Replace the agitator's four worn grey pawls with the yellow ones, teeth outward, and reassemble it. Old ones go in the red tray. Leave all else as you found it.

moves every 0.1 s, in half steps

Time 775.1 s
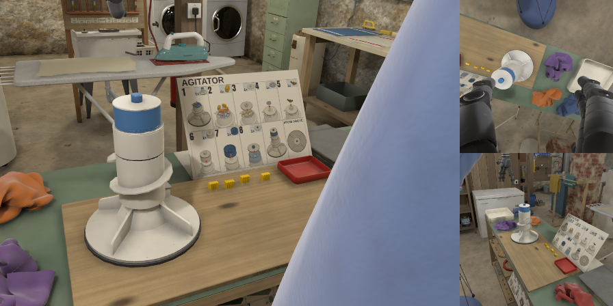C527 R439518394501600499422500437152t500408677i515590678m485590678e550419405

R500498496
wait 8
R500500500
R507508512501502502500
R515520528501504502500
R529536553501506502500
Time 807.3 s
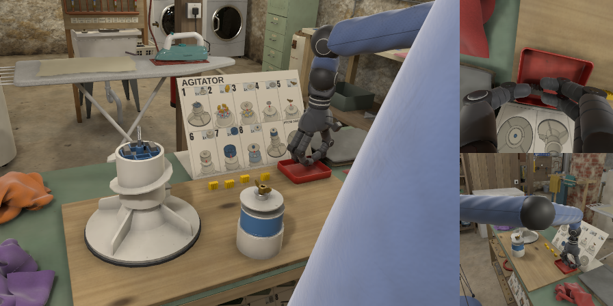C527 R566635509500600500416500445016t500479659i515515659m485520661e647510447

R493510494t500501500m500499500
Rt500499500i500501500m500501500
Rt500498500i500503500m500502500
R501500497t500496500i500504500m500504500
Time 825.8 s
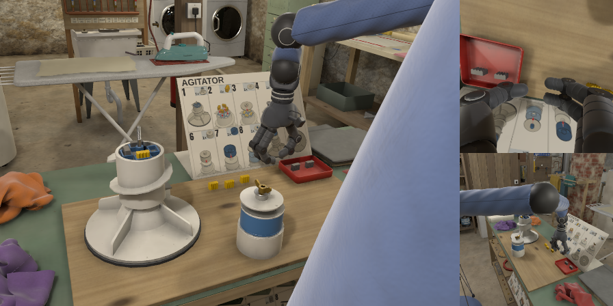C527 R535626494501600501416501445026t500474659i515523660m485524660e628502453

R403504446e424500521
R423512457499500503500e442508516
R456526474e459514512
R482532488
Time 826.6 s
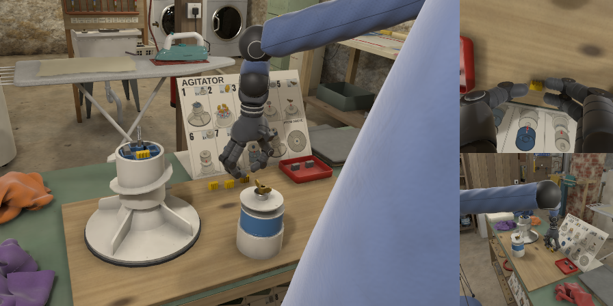C527 R517633485500600500416500445026t500475659i515523660m485524660e614503457

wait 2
R501496497
hold
R501496497
hold
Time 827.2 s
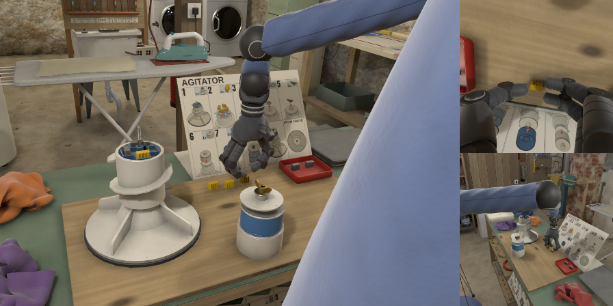C527 R518633485500600500416500445026t500475659i515523660m485524660e614503457

hold
R499506498
R499516496500502500500
R499518496
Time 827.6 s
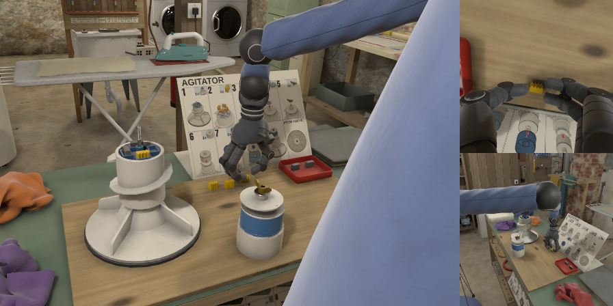C527 R518635485500600500416500445026t500475659i515523660m485524660e614505458

R499514498t500504500i500496500m500496500
Rt500505500i500495500m500495500
Ri500495500m500495500
Rt500504500i500495500m500495500
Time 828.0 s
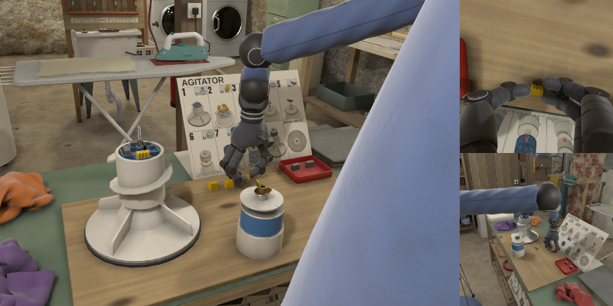C527 R518637485500600500416500446018t500479659i515519660m485520661e613506458

Rt500498500i500499500m500499500
Rt500500498i500500499m500498498
Rt500501498i500500499m500497498
Rt500504498i500498499m500496498
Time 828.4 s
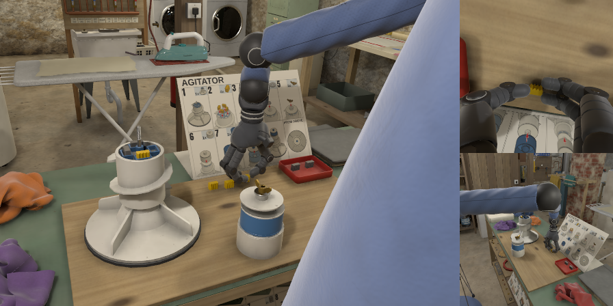C527 R518637485500600500416500446018t500478658i515517659m485519660e613506458

R499494496t500504499
R499474496m500496499
R498448494500498500500
R490422487500488500500t500503499e500464494
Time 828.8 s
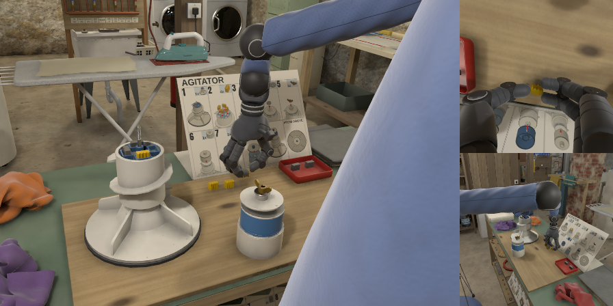C527 R517630485499600500417499445016t500479658i515516659m485520661e615504457

R478404476502476499500e493450492
R459394460502456499500e480446493
R447390448499440498500e469442493
R441392442499434498500e456438492
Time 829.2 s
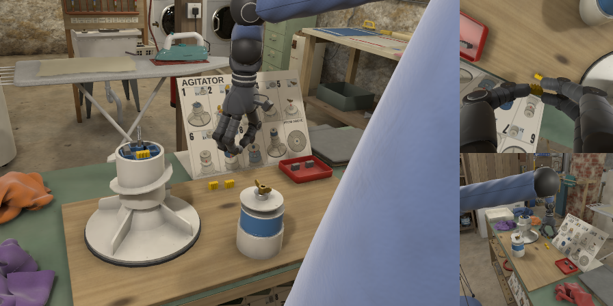C527 R509608476499600501441500419016t500479659i515516659m485520661e612492455

R437390439499432498500e453434489
R439390438499432498500e452434487
R439390438499430498500e451434485
R438394436499432498500e448436482
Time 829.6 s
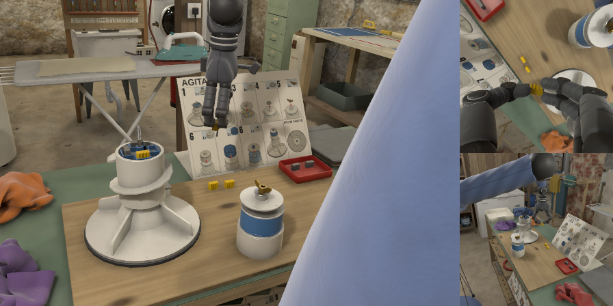C527 R496585464500600501488501401016t500479659i515516659m485520661e603476452

R435400433499432498500e444430477
R423416425499436498500e429414466
R413436416499440498500e417420464
R408464409500450500500e413452476
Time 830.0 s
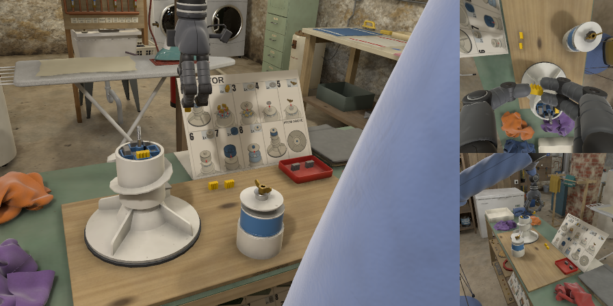C527 R481571450500600501529501404016t500479659i515516659m485520661e588459445

R412488412498458501500e415478486
R431514428498468501500
R452536450498480501500
R476552473498490501500
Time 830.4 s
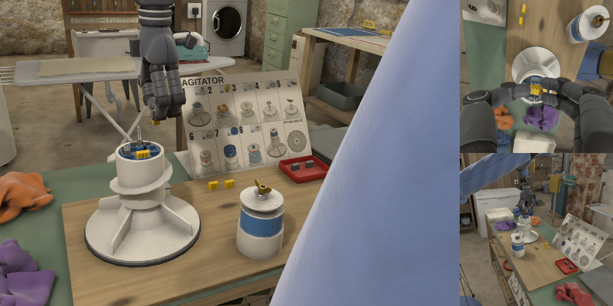C527 R466573435501600500552500414016t500479659i515516659m485520661e572456443

R490560487
R498556494501498502500
R500546496e495542521
R500524496e500534517
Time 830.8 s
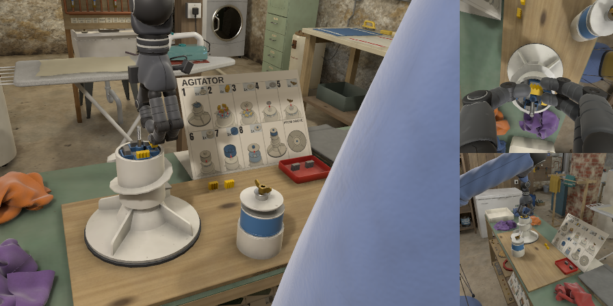C527 R465586433500600500554500416016t500479659i515516659m485520661e568464446

Re504518509
R499498498
hold
hold
Ri500499500m500494497
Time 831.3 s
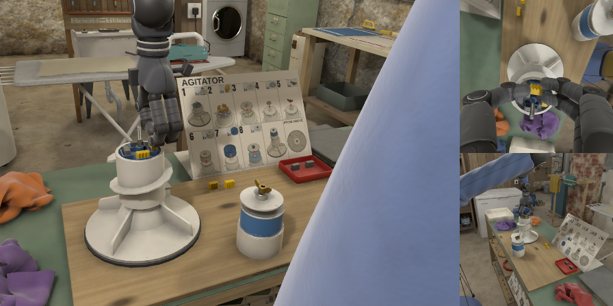C527 R465586433500600500554500416016t500479659i515516659m485520661e568466447

R499498496
R499502496
R499506496500502500500
R499508496
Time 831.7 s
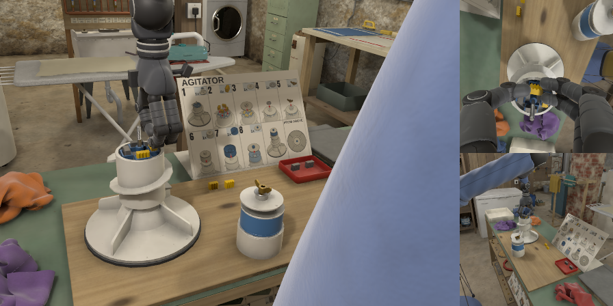C527 R465587433500600500554500416016t500479659i515515659m485519661e568466448

R499508496
R499508498
R499508498
hold
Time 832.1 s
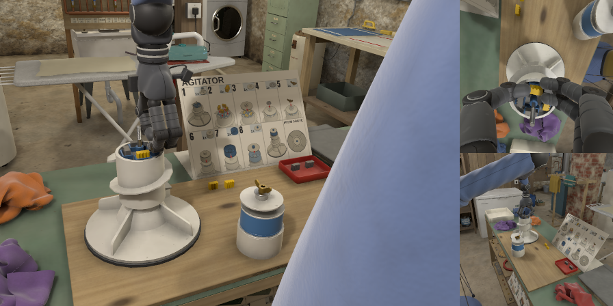C527 R464590434500600500553500415016t500479659i515515659m485519661e567468448

hold
hold
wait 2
R499498496
hold
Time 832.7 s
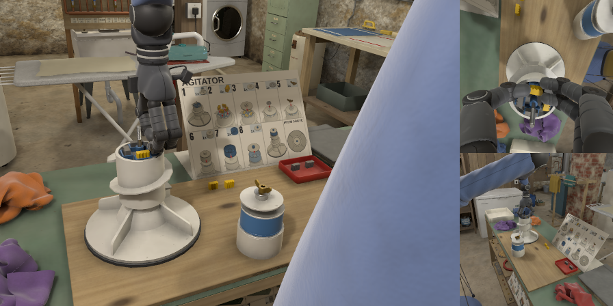C527 R464590433500600500553500415016t500479659i515515659m485519660e567468448

hold
Rm500496498
Rt500501499m500498499
Rt500499500m500501500
Rt500498500i500502500m500502500
Rt500496500i500504500m500504500
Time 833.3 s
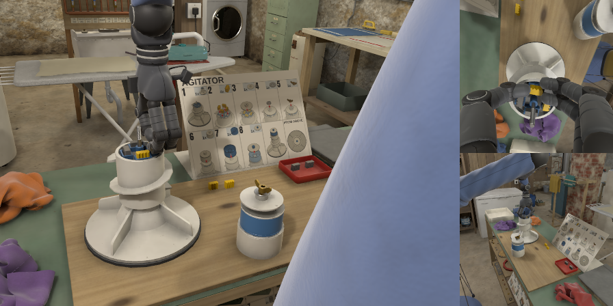C527 R464590433500600500553500415017t500478659i515515659m485520660e567468448

Rt500496500i500506500m500504500
Ri500506501
Rt500499500i500505501
hold
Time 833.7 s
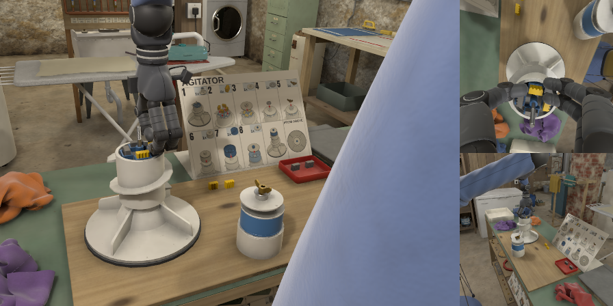C527 R464590433500600500553500415025t500474659i515521659m485523660e567468448

Rt500501500
hold
R499484498500496500500
R497470499500488500500
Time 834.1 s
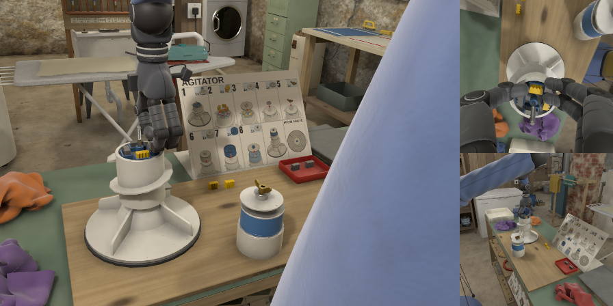C527 R464589434500600500554500416025t500475659i515523660m485524660e567467448

R494472502500472500500e501482491
R491484506500456500500e494484491
R487494510502440499500e486488492
R485496510502428499500e482488492
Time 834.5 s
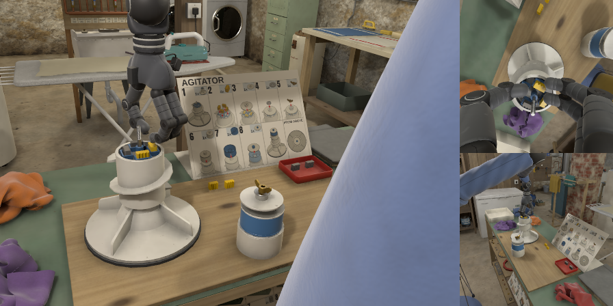C527 R462585435500600500577500437025t500475659i515523660m485524660e566463446

R484498508502426499500e481488490
R483496507500430500500e483488489
R484498504500434500500e481490490
R484496502500436500500e481490490
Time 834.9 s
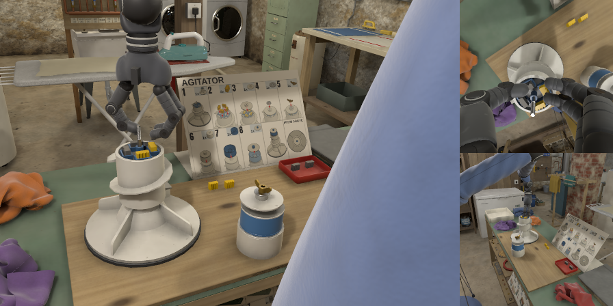C527 R458586438500600499600500491025t500475659i515523660m485524660e562460443

R480496499503430501500e477490490
R477496496503420501500e473484485
R478498494500424500500e474490489
R483498496500440500500e485516506
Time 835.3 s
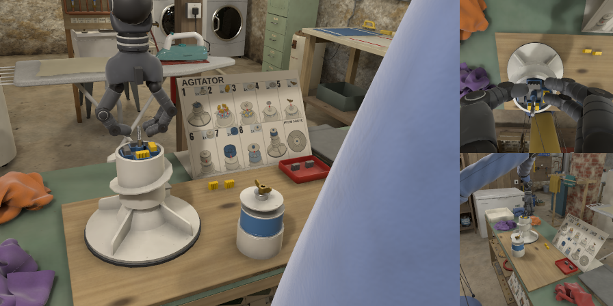C527 R454586437500600499590500544025t500475659i515523660m485524660e557456440

R490496495500464500500e497526514
R499498496500486500500
hold
R499496496
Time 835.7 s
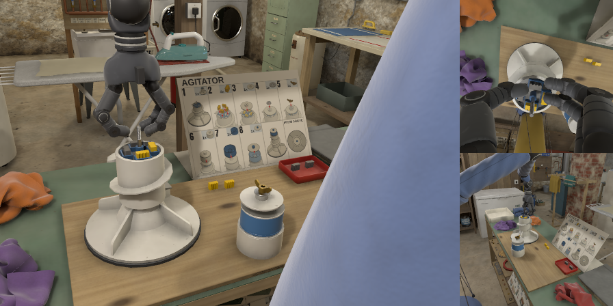C527 R453586437500600499584500554025t500475659i515523660m485524660e556459441

hold
hold
R499508498
R501516497
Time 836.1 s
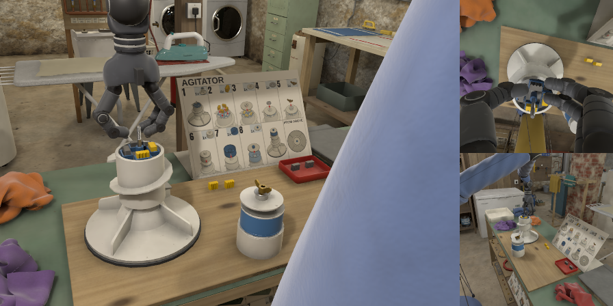C527 R453586437500600499585500553025t500475659i515523660m485524660e556459442

R501518497
R499514496t500505500i500496501m500495500
R499508496
Rt500505500i500495500m500495500
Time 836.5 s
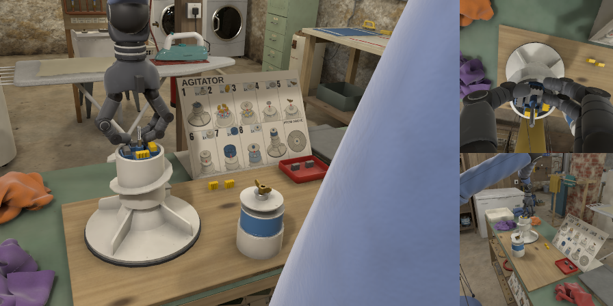C527 R453590437500600499585500553019t500479659i515520661m485520660e555461442

Rt500500499i500495500m500495500
Rt500500499i500499499m500499499
Rt500502498i500499499m500498498
hold
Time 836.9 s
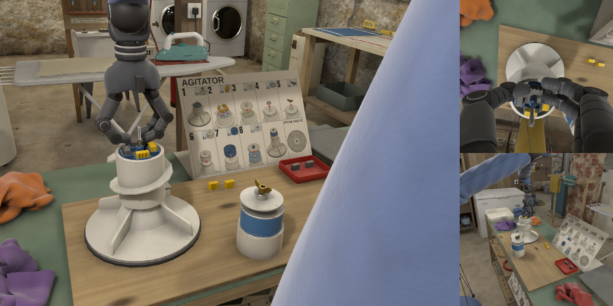C527 R453590437500600499585500553017t500478658i515517660m485519660e555461442

Rt500504499i500498500m500497499
R500494496i500499500
R500474496m500496499
R501450497i500499499m500495498
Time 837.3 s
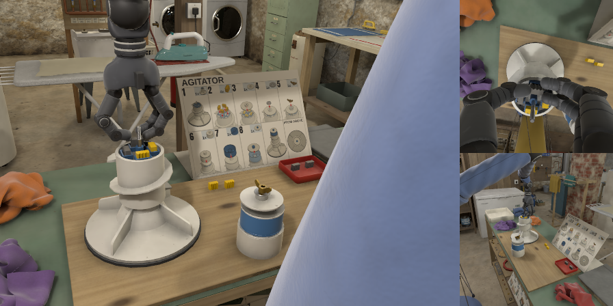C527 R453587437500600499585500553016t500479659i515516659m485520661e556460442

R504424499
R510410503500504500500e522458480
R531422514500522500500e541468490
R557446529500540500500e564488505
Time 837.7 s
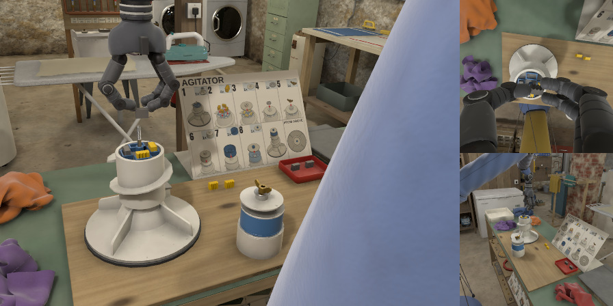C527 R458570440500600500590500544016t500479659i515515659m485520661e563452439

R587478547500560500500e587512519
R608498556499574498500e601528527
R616514560499582498500e608538529
R613524557499582498500e605544526
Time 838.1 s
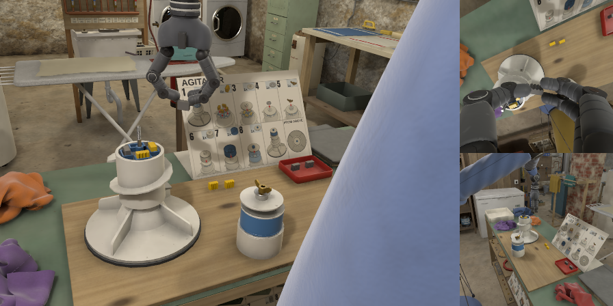C527 R481571452499600499599501490016t500479659i515515659m485520661e585456444

R608538556499584498500e600552525
R607548555499584498500e597556522
R606552555502582499500e592556515
R606554555501582497500
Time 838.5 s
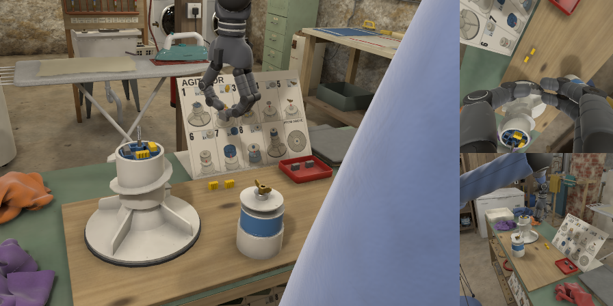C527 R501580464499600500579500439016t500479659i515515659m485520661e607467448

R605554553499584498500
R605554553500584500500e589564504
R607554555502584499500e587556496
R607554555501584497500
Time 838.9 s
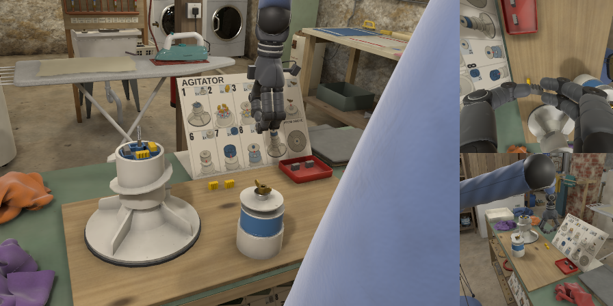C527 R527594478499600499521500402016t500479659i515515659m485520661e627480448

R605552553501584497500
R605554553502584499500e579562488
R606552555502582499500e573554484
R605552553502582499500e564552483
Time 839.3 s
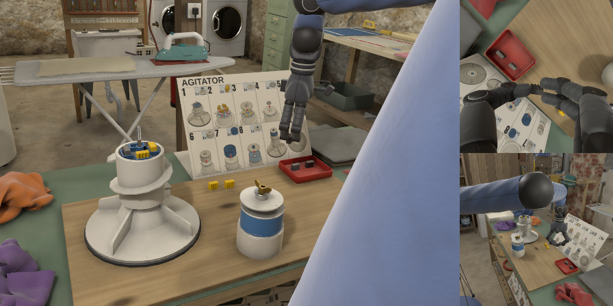C527 R550606490499600499459499409016t500479659i515515659m485520661e644493445

R602556552502582499500e558552484
R599560549502578499500e552552484
R576564539502560499500e531546492
R551570525502540499500e514538499
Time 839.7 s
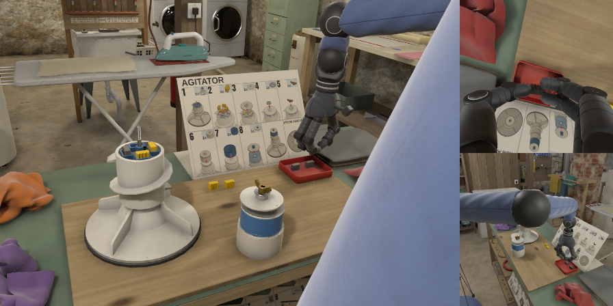C527 R569621500500600499419499441016t500479659i515515659m485520661e655503442

R524562512502520499500e502538506
R507548502502508499500e498540507
R501526497
hold
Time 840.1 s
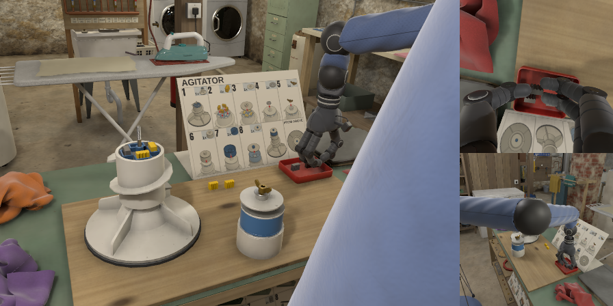C527 R571630501500600500416500446016t500479659i515515659m485520661e656510442

hold
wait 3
R499496498
hold
R499496498
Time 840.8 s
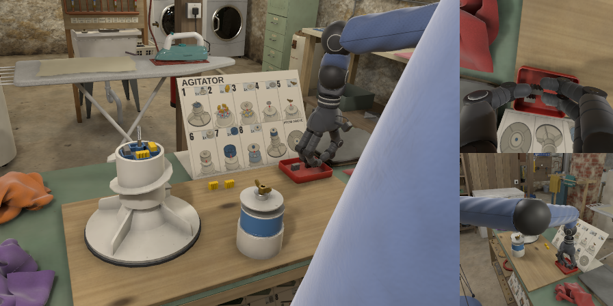C527 R571630501500600500416500446016t500479659i515515659m485520661e656510442

hold
hold
R499508498
R499520498
R500526500
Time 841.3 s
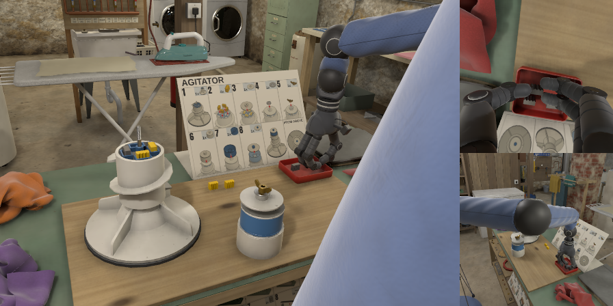C527 R571633502500600500416500446016t500479659i515515659m485520661e655510443

R500522500t500502499
R499510498t500501500m500498499
R499500496t500499500i500501500m500501500
Rt500498500i500502500m500503500
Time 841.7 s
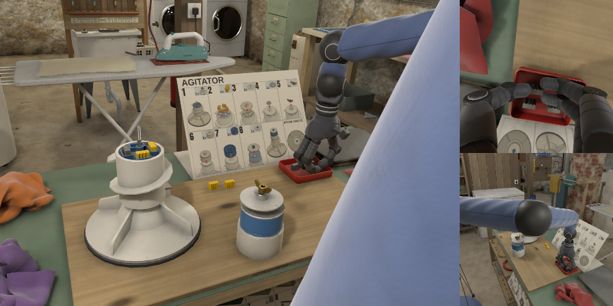C527 R571636502500600500416500446016t500479659i515516659m485520661e654511443

Rt500496500i500504500m500504500
Rt500495500i500505500m500504500
hold
Rt500496500i500502500
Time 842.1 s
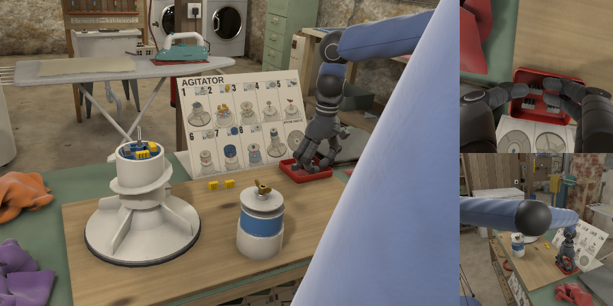C527 R570636502500600500416500446025t500474658i515520659m485524661e654511443

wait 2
R501494497t500498501
R499476498
R494456496t500499501
R476448488t500501500i500502500e489484504
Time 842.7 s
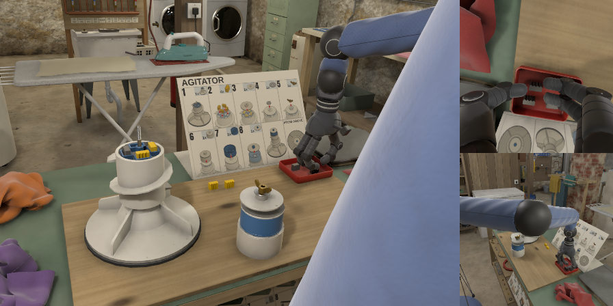C527 R570633502500600500416500446027t500473659i515520659m485524661e655511443

R453456480t500502500i500502501e471480514
R423474468i500503501m500499499e449480524
R398490459t500502500e431480532
R386496455e417480535
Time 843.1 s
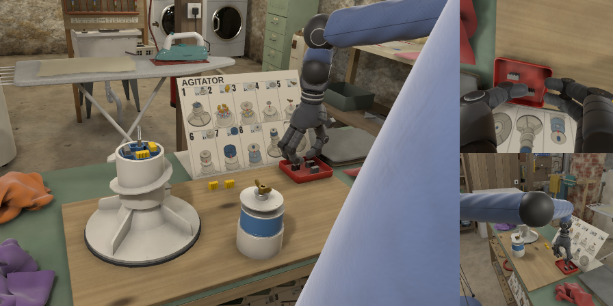C527 R558626497500600500416500446026t500474659i515523659m485524660e646506447

R382496452e413484534
R382496452e412490533
R385496453e408492530
R382496452e405492527
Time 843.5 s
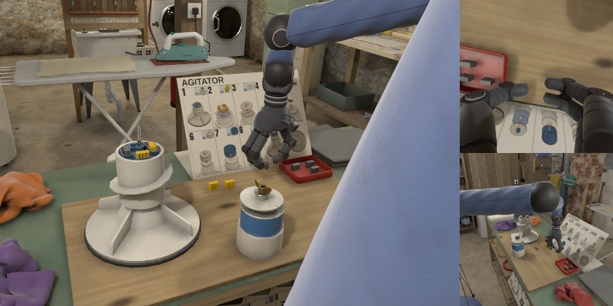C527 R530626486501600500416501446026t500475659i515523660m485524660e626502454

R387498452e408496523
R402504459e419502519
R425514467e437510514
R456526481e459518510
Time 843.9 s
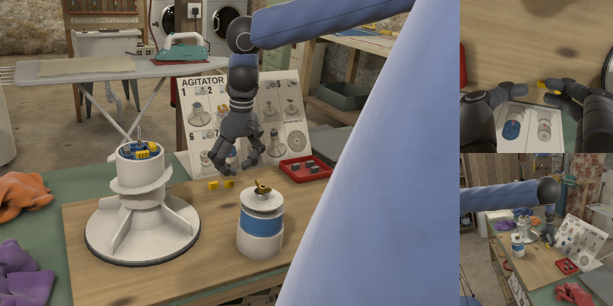C527 R509628478501600500416501446026t500475659i515523660m485524660e607501458

R482530492e479518506
R497520497
hold
hold
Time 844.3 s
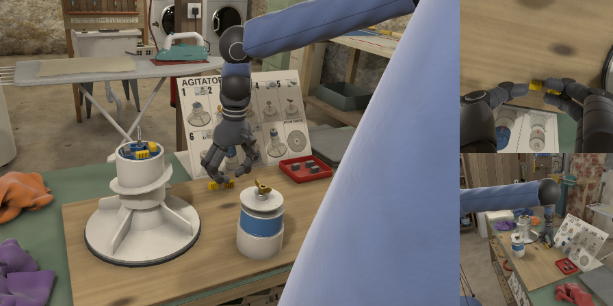C527 R506633477501600500416501446026t500475659i515523660m485524660e604503459

hold
hold
hold
R501498497
R503498497
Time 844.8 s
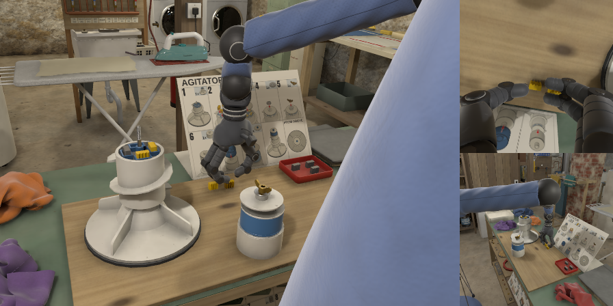C527 R506633477500600500416500446026t500475659i515523660m485524660e604503459

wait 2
R499496498
hold
R499502498
R499512498
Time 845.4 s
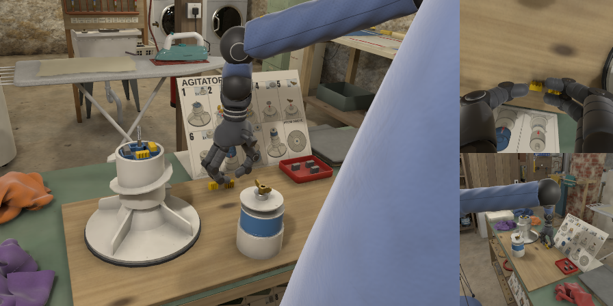C527 R506634477500600500416500446026t500475659i515523660m485524660e605503459

R501518497
R501516497
R499508498t500505500i500496501m500495500
R499502498
